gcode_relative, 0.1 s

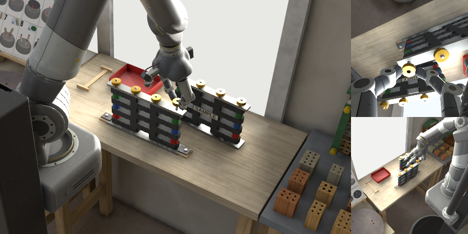R 496 -76 1037, 16 -7 -98, 36 93 0, 25, tips 0 -26 176, 30 110 168, 0 21 177, -30 109 168. Base. Camera -554 -716 1975, 66 40 -63, 56 -83 6

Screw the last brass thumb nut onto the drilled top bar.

G91 G1 X0.1 Y0.1 Z-0.3 A0.0 B0.0 C0.0 S9.3
